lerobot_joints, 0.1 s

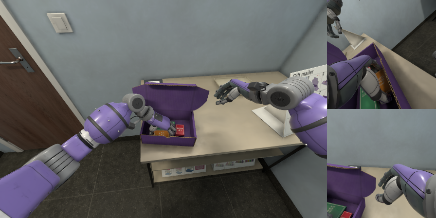R joints 57 53 -34 108 55 -52 51, 565 -184 1011, 16 51 -85, 99 -7 14, 22, tips 15 29 124, 21 65 125, 4 65 126, -13 66 121. L joints 58 25 -44 85 71 -75 -54, 478 44 838, 1 0 -100, -3 100 0, 71, tips 16 -4 124, 22 -90 125, 4 -90 124, -12 -90 121. Torso joints 468. Base. Camera 149 7 1358, 70 6 -72, 9 -100 0
{"right_j1.pos": 57.4, "right_j2.pos": 53.2, "right_j3.pos": -34.0, "right_j4.pos": 108.1, "right_j5.pos": 54.8, "right_j6.pos": -52.4, "right_j7.pos": 50.5, "right_grip.pos": 23, "right_thumb_x.pos": 14.7, "right_thumb_y.pos": 28.6, "right_thumb_z.pos": 124.2, "right_index_x.pos": 21.3, "right_index_y.pos": 65.5, "right_index_z.pos": 124.9, "right_middle_x.pos": 3.8, "right_middle_y.pos": 65.4, "right_middle_z.pos": 125.6, "right_ring_x.pos": -12.7, "right_ring_y.pos": 66.2, "right_ring_z.pos": 121.4, "left_j1.pos": 58.4, "left_j2.pos": 24.6, "left_j3.pos": -43.6, "left_j4.pos": 84.6, "left_j5.pos": 70.5, "left_j6.pos": -74.7, "left_j7.pos": -54.1, "left_grip.pos": 74, "left_thumb_x.pos": 15.6, "left_thumb_y.pos": -3.9, "left_thumb_z.pos": 124.3, "left_index_x.pos": 21.6, "left_index_y.pos": -89.6, "left_index_z.pos": 125.4, "left_middle_x.pos": 4.2, "left_middle_y.pos": -89.9, "left_middle_z.pos": 124.3, "left_ring_x.pos": -12.3, "left_ring_y.pos": -89.7, "left_ring_z.pos": 121.2, "t1.pos": 468.2, "forward.pos": 0.0, "left.pos": 0.0, "turn_left.pos": 0.0}

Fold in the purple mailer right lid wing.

{"right_j1.pos": 56.6, "right_j2.pos": 51.6, "right_j3.pos": -33.3, "right_j4.pos": 99.9, "right_j5.pos": 67.7, "right_j6.pos": -45.9, "right_j7.pos": 41.1, "right_grip.pos": 23, "right_thumb_x.pos": 14.6, "right_thumb_y.pos": 28.7, "right_thumb_z.pos": 124.2, "right_index_x.pos": 21.2, "right_index_y.pos": 65.0, "right_index_z.pos": 124.9, "right_middle_x.pos": 3.9, "right_middle_y.pos": 66.1, "right_middle_z.pos": 125.3, "right_ring_x.pos": -12.8, "right_ring_y.pos": 66.5, "right_ring_z.pos": 121.4, "left_j1.pos": 58.3, "left_j2.pos": 24.5, "left_j3.pos": -43.7, "left_j4.pos": 84.2, "left_j5.pos": 70.4, "left_j6.pos": -74.6, "left_j7.pos": -54.3, "left_grip.pos": 58, "left_thumb_x.pos": 16.3, "left_thumb_y.pos": -25.9, "left_thumb_z.pos": 123.3, "left_index_x.pos": 21.4, "left_index_y.pos": -78.6, "left_index_z.pos": 125.4, "left_middle_x.pos": 4.2, "left_middle_y.pos": -83.0, "left_middle_z.pos": 123.6, "left_ring_x.pos": -12.5, "left_ring_y.pos": -86.5, "left_ring_z.pos": 121.6, "t1.pos": 468.0, "forward.pos": 0.0, "left.pos": -0.2, "turn_left.pos": 0.0}
